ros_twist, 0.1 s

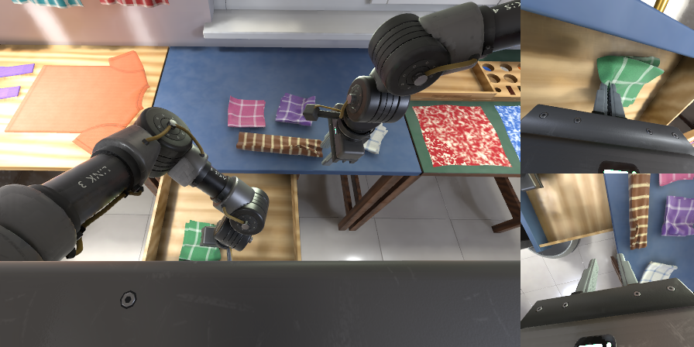R 443 -158 973, 14 14 -98, 99 0 14, 35. L 295 138 702, 8 37 -93, 0 93 37, 3. Base. Head 0 62. Camera 115 0 1486, 47 0 -88, 0 -100 0

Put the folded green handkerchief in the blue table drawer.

right_twist: {linear: {x: 0.000, y: 0.000, z: 0.000}, angular: {x: 0.00, y: 0.00, z: 0.00}}
right_gripper: {position: 0.035}
left_twist: {linear: {x: 0.000, y: -0.017, z: -0.017}, angular: {x: 0.00, y: 0.00, z: 0.00}}
left_gripper: {position: 0.004}
cmd_vel: {linear: {x: 0.000, y: 0.000}, angular: {z: 0.00}}
head: {pan: 0.00, tilt: 0.00}
